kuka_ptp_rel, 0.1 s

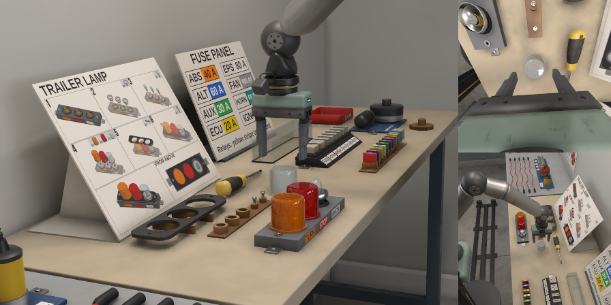R joints 87 35 1 99 -1 46 -85, 78 -531 85, 0 0 -100, 1 -100 0, 74. Torso joints 489. Camera 1404 18 425, -87 -44 -23, -44 90 -4

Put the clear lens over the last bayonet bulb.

PTP_REL {A1 -0.04, A2 1.06, A3 -0.05, A4 0.21, A5 -0.02, A6 -1.26, A7 0.02}
GRIP(68.5)
